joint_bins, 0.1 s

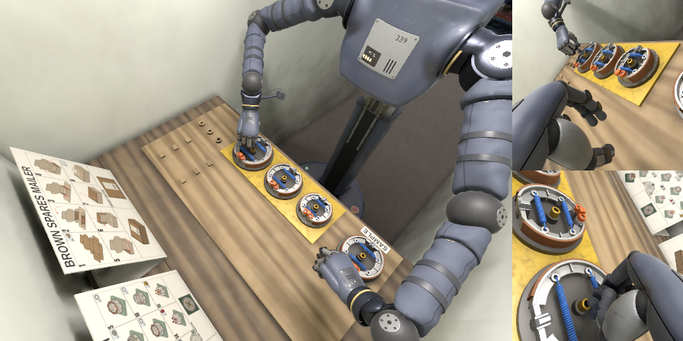R joints 10 59 -40 121 48 -46 3, 405 -200 77, 2 2 -100, 71 71 3, 0, tips 21 44 81, 17 48 124, 6 43 74, -10 40 67, -23 39 60. L joints 55 33 -41 46 98 -103 -113, 565 272 144, 1 -24 -97, 44 87 -21, 31, tips 15 -24 124, 24 -70 125, 7 -70 126, -10 -40 66, -22 -39 60. Torso joints 786. Base. Camera 806 239 800, -39 -40 -83, -75 66 3

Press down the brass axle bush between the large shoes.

127 128 128 127 127 129 128 0 128 128 128 128 128 128 128 128 128 128 128 128 128 128 128 128 128 128 128 128 128 128 83 128 128 128 128 128 128 128 128 128 128 128 128 128 128 128 128 128 128 128
